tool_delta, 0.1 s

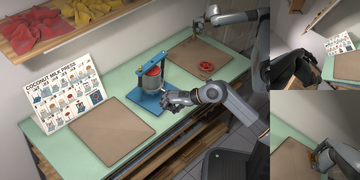R 407 1259 1808, 5 100 -3, -56 5 82, 5, tips 16 31 123, 25 61 125, 6 45 64, -14 43 56. L 133 1004 910, -33 94 7, 92 34 -20, 24, tips 17 -18 124, 26 -74 125, 6 -44 75, -13 -40 66. Base. Camera 2236, 0 70 71, 100 0 0

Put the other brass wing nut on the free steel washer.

R535476463502499483495t504514496i499487496m500500500r500500500 L500500500500500500501t500501500i499500500m500500500r500500500 B500500500
